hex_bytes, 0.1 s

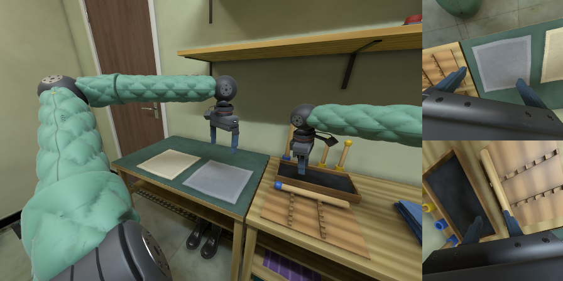R 363 323 527, 21 98 3, -64 16 -75, 47. L 46 238 553, 0 100 0, -60 0 80, 110. Base. Camera 452, 0 37 93, 100 0 0

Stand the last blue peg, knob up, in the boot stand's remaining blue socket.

82184D83D7D18A976F936800800800800800800000800800800
